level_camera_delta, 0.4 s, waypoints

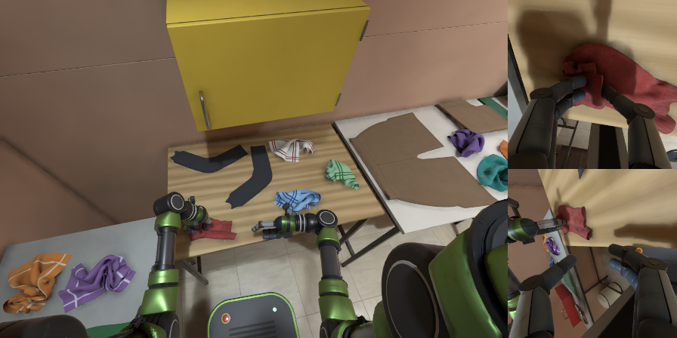R 27 811 287, -77 64 1, 64 77 -1, 46, tips 0 -32 146, 12 31 147, -12 31 147. L -227 870 321, -11 99 -2, 97 11 22, 19, tips 0 19 146, 12 -17 147, -12 -17 147. Base. Head -9 54. Camera 1678, 0 81 58, 100 0 0

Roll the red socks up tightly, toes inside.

R499501501500500500499t500500500i500501500m500501499 L501498500507499469506t500503500i500497499m500496499 B500500500 E500500
